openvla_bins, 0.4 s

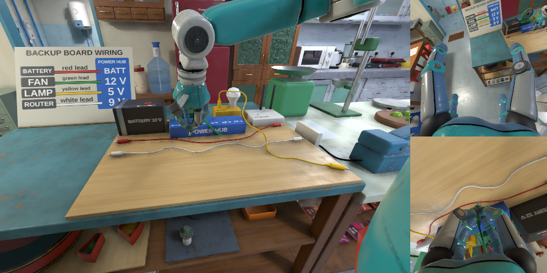R -37 -31 458, -7 72 69, -47 -63 62, 7, tips 0 -7 123, 7 0 123, 0 13 122, -13 0 122. L -448 -66 -212, -15 4 99, 82 -56 15, 126, tips 0 73 123, 73 0 123, 0 -73 123, -73 0 123. Base. Head -44 28. Camera 271, 0 -88 -47

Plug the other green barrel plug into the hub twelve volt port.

159 107 154 179 111 103 0 128 129 127 128 128 129 128 128 128 128 128 128 128 128 128 128 128 128 255 128 128 128 128 128 128 128 128 128 128 128 128 128 128 128 128 128
